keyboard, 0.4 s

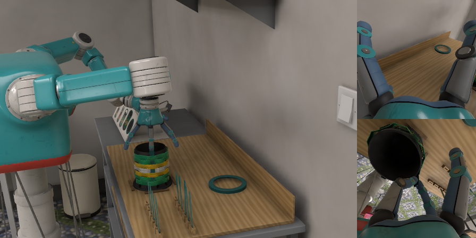R -107 509 1405, -1 100 -2, 9 -2 -100, 0, tips 0 -6 123, 79 0 120, 0 5 124, -80 0 120. L -81 481 1750, 89 14 -43, -22 -70 -68, 126, tips 0 94 109, 92 0 111, 0 -94 110, -95 0 109. Base. Camera 1492, -1 29 96, 100 4 0

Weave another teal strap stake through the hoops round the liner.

R> f9
